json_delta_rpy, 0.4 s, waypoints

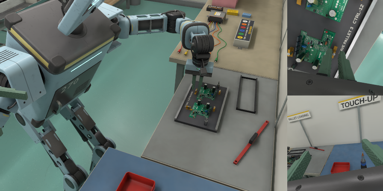R 331 -412 1207, 90 44 -7, 44 -90 -1, 110. L 501 314 901, 1 0 -100, -95 -31 -1, 15. Camera 835 -645 1624, -42 66 -62, 84 54 1

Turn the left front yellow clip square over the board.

{"right": {"position": {"x": 0.2, "y": -0.1, "z": 0.1}}, "left": {"position": {"x": -2.3, "y": 12.8, "z": -5.0}, "rotation": {"roll": 0.0, "pitch": 0.0, "yaw": -7.5}}}
